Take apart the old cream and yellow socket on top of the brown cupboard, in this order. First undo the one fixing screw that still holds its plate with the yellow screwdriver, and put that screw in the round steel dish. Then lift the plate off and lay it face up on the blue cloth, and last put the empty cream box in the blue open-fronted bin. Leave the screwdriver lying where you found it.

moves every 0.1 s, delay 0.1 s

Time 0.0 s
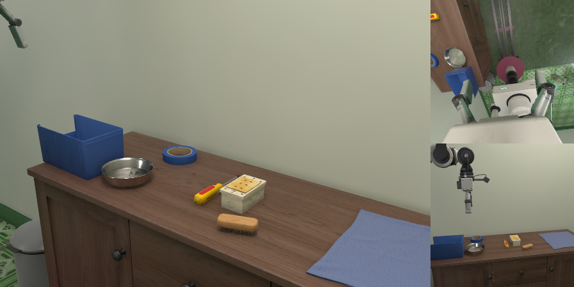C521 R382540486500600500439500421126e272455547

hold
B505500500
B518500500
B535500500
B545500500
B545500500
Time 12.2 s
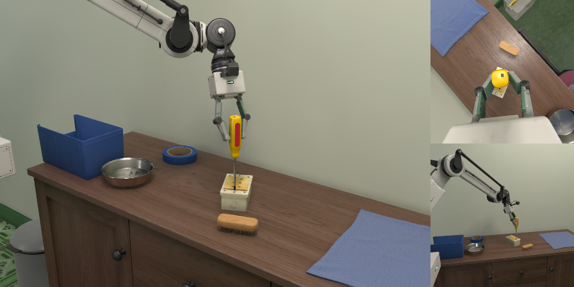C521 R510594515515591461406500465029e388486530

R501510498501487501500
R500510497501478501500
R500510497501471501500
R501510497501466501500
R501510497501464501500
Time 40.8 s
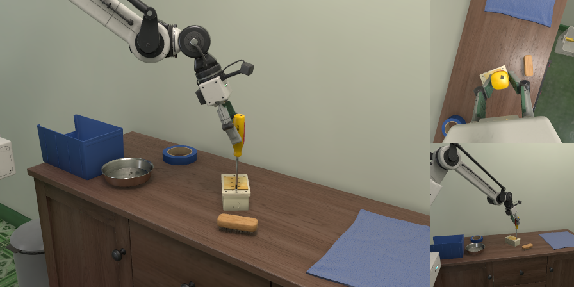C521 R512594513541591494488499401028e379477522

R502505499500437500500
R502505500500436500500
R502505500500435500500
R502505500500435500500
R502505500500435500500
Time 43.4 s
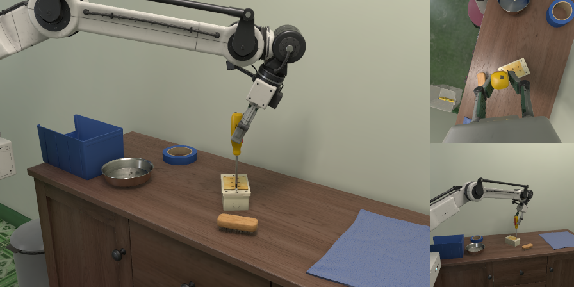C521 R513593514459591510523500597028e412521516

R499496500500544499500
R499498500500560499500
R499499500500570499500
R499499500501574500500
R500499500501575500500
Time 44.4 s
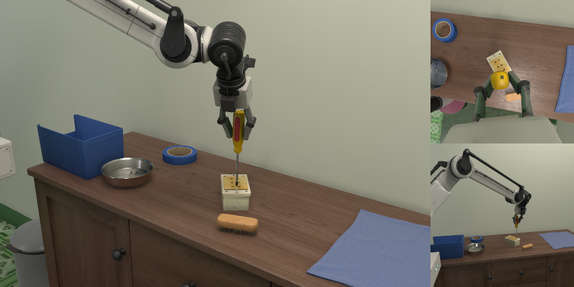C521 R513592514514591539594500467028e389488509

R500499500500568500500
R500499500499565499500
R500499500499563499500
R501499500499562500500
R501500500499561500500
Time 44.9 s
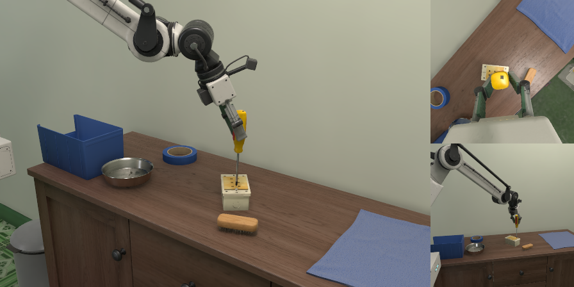C521 R513592513541591507518500402028e378477517

R500500500499561500500
R500500500499562500500
R499500500499564500500
R500500500499567500500
R500500500499570500500
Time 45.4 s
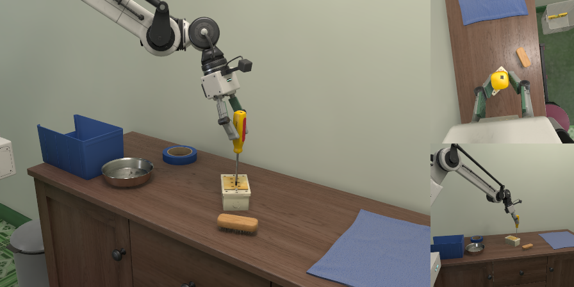C521 R512592513531591473435500424028e381478525

R500500501499573501500
R500500501498569501500
R500500501498559501500
R500500501498543501500
R499500500499525500500
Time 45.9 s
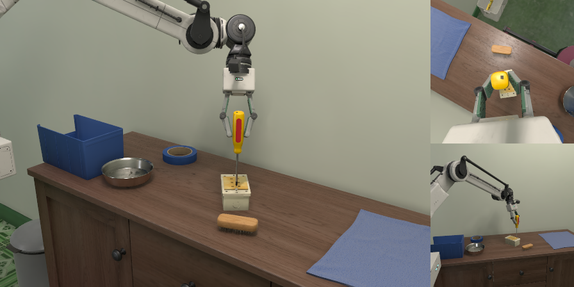C521 R513592514496591458400499507028e394493530

hold
R499499500500503500500
hold
hold
R501502500
R501505499
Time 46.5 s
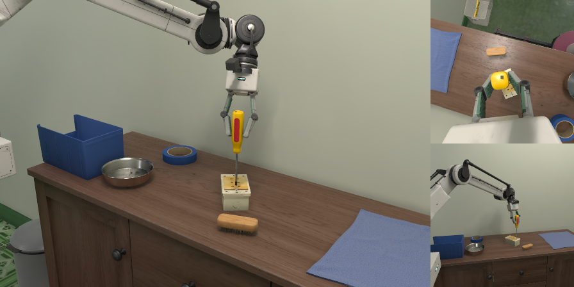C521 R512592514490591459402499522028e398497530

R501508499
R500509499
R500508500
R500506500500498500500
R500506501501490500500
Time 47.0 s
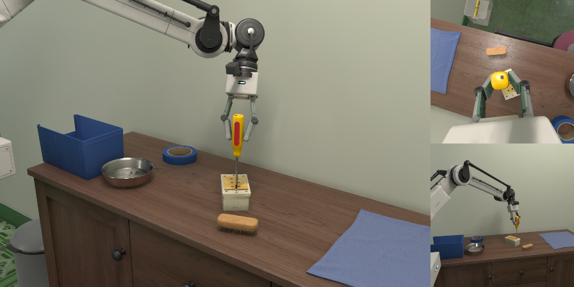C521 R512594513490591459402499522028e399498530

R500506501501479500500
R499506500501463500500
R499506500501449500500
R500506500501440501500
R500506499501437501500
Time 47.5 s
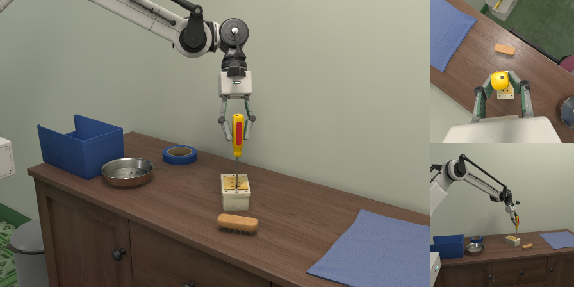C521 R512594514509591458402500479028e393491530

R501506499500436501500
R501506499500436501500
R502505499500437501500
R502505499500438501500
R502505499500438501500
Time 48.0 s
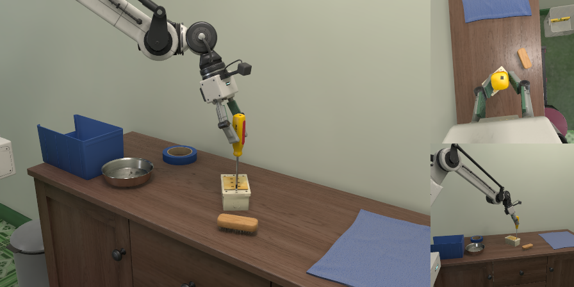C521 R512594514536591477447500415028e381479525

R502505500500438500500
R501505500500438500500
R501505500500437500500
R502505500500436500500
R502505500500435500500
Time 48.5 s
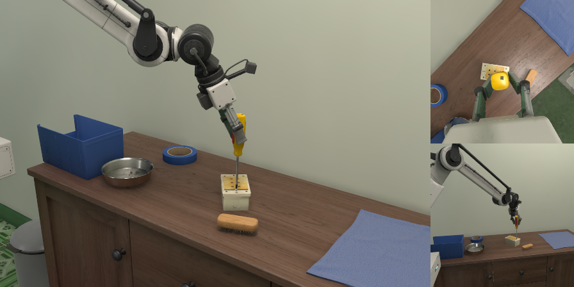C521 R512594513540591513531500405028e379478516

R502505500500435500500
R501505500500435499500
R501505501500436499500
R501505501500436499500
R501505501500436499500
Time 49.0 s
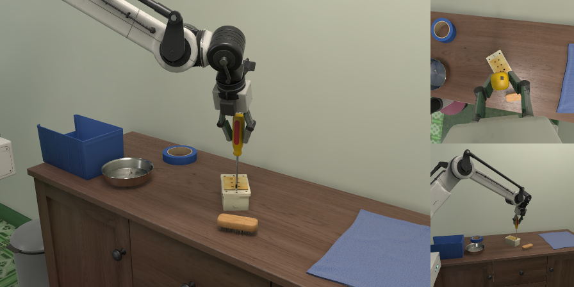C521 R512594513511591540597500474028e390489509

R501505501501435499500
R501505501501435499500
R501505501501436499500
R500505502500436499500
R500505502500436499500
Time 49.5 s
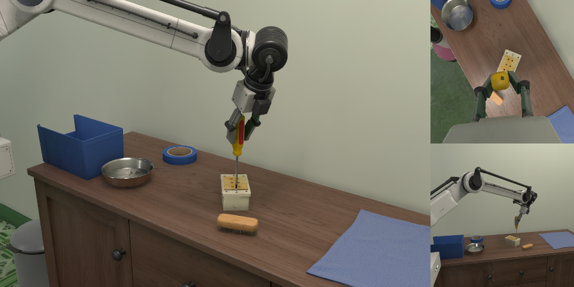C521 R513594513475591534580500560028e404508509

R500506501500444500500
R500506501501454500500
R500506500501470500500
hold
hold
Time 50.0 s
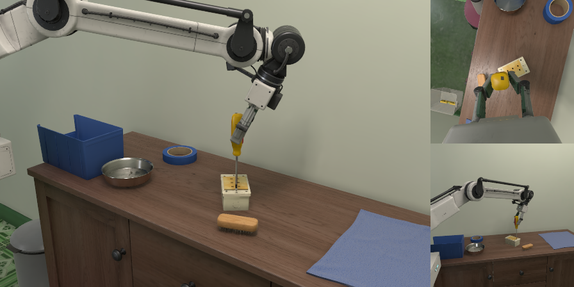C521 R513594514459591511525499597028e411521515

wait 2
R500503501
R499501501
R499497501
R499494500500501500500
R499493500500511500500
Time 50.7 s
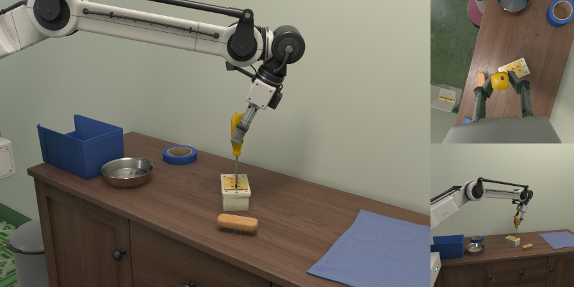C521 R513594514459591510522499597028e411521516

R499493500500525500500
R499496501500544500500
R500498501500560500500
R500499501501570500500
R500499500501574500500
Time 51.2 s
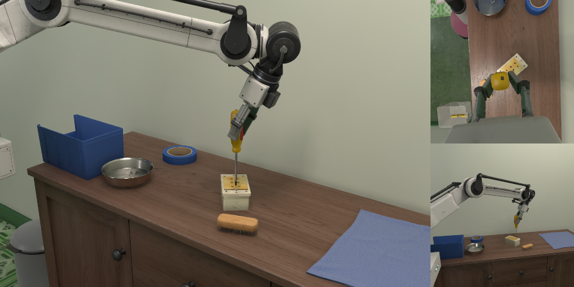C521 R512592514467591525559500581028e408514512

R500498500501575500500
R500498500500575500500
R501498500500575500500
R501499500500575500500
R501499499500573500500
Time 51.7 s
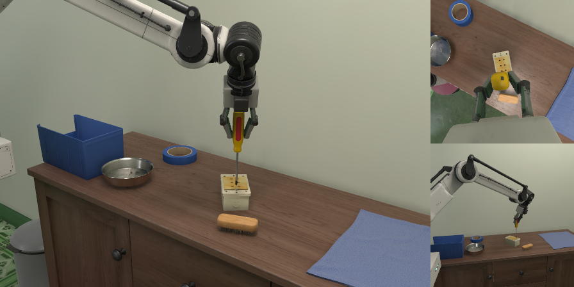C521 R513592514505591541599500488028e393492509

R501499500500571499500
R501499500500568499500
R501499500500565499500
R501499499500563500500
R501499499499562500500
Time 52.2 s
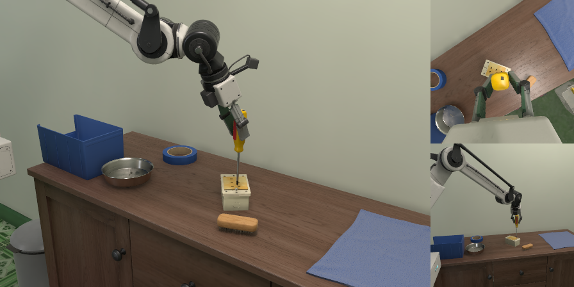C521 R513592514538591518543500410028e380478515

R500499500499561500500
R500500500499561500500
R500500500499562500500
R500500499499564501500
R500500499499567501500
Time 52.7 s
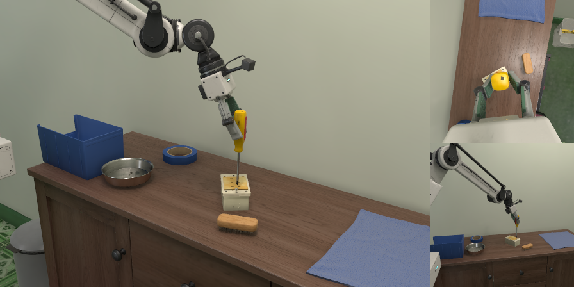C521 R513592513538591483458500409028e379477523

R499500499499570501500
R499500500499573501500
R499500501498569501500
R499500501498559501500
R499500501499543501500
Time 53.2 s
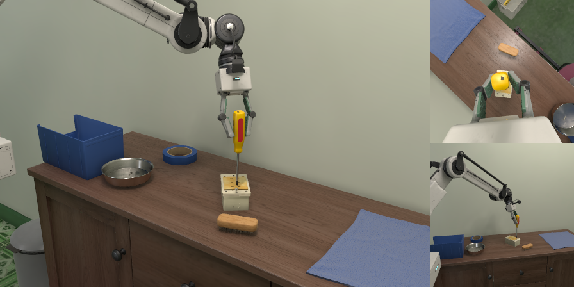C521 R513592513510591461403500474028e392489529

hold
R500500500500511500500
hold
R500500500
hold
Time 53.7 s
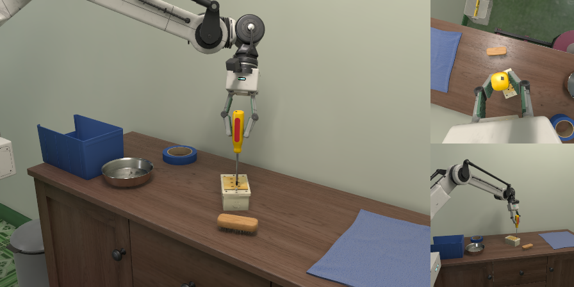C521 R513592513490591460402499522028e398497530

hold
R499500500
R499501500499500500500
R499502500
R499504500
R500507500
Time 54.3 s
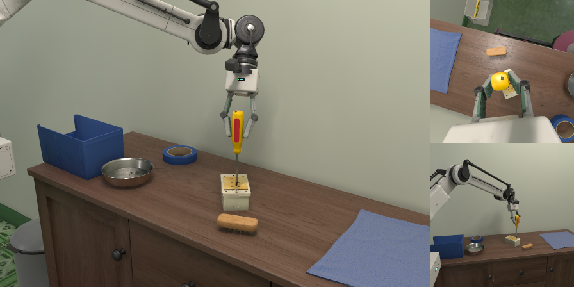C521 R512592513490591459403499522028e398497530

R500508500
R500508500
R500506500500499500500
R499506500500491500500
R499506500500480501500
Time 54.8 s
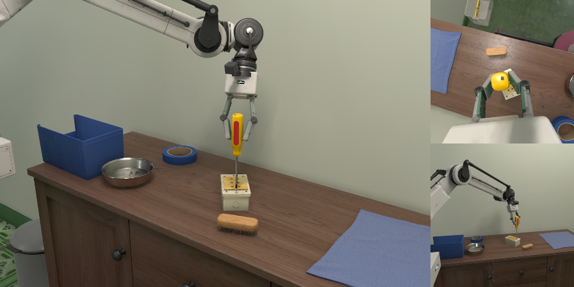C521 R512594513491591458402500522028e398498530

R499506500501463501500
R500506499501450501500
R500506499501441501500
R501506499500437501500
R501506499500436501500
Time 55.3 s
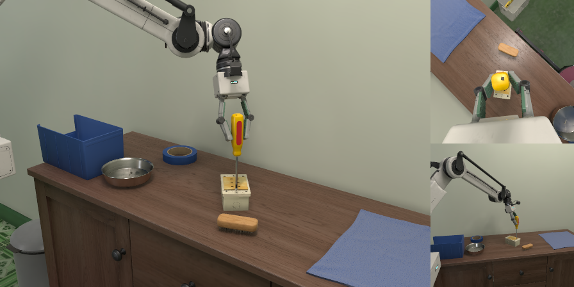C521 R512594513515591460407500464029e390488530

R502506499500436501500
R502505499500437501500
R502505499500438501500
R502505499500438501500
R502505499500438501500
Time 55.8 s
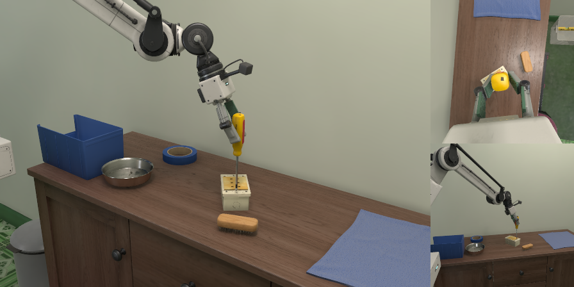C521 R512594513540591487469499405028e380478523

R502505499500438501500
R501505500500437500500
R501505500500436500500
R501505500500436500500
R502505500500436500500
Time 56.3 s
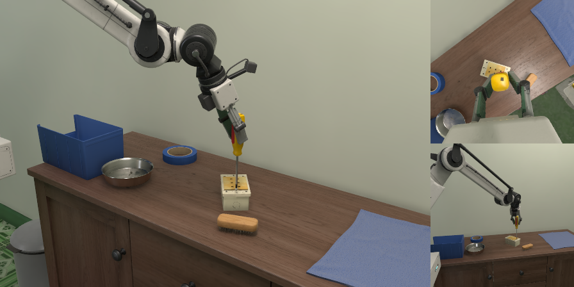C521 R512594513535591522554500416028e380479514

R502505500500436500500
R501505501500435500500
R501505501500435499500
R500505501500435499500
R500505501501436499500
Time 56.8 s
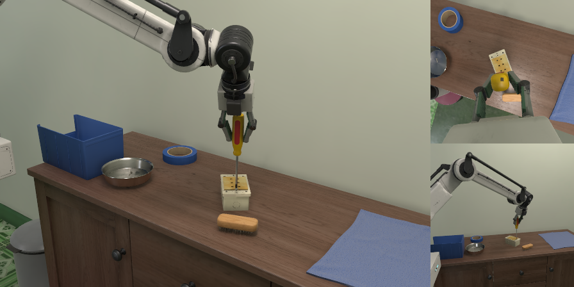C521 R512594513507591540598500482028e392491508

R500505502501436500500
R500505502501436500500
R500505502500435500500
R500505502501436500500
R500505501501443500500
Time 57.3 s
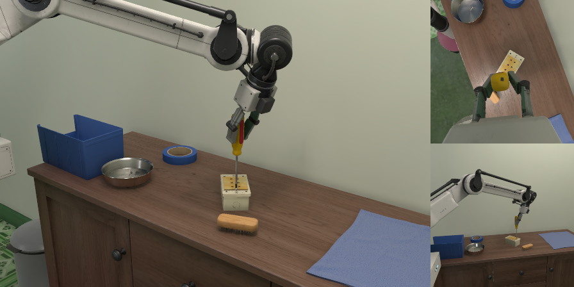C521 R512594514473591531575500566028e406511510

R500505501501453500500
R500505500501468500500
hold
hold
hold
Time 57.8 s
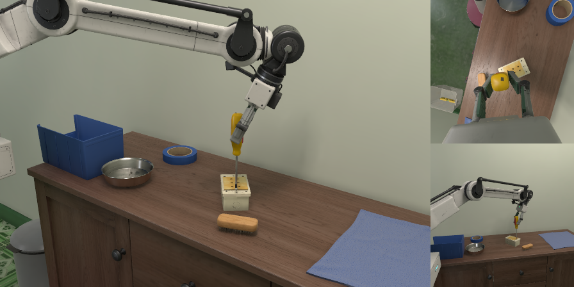C521 R512594514459591510523500597028e411520516

R500505501500499500500
hold
hold
R500503500
R499500500
R499497500
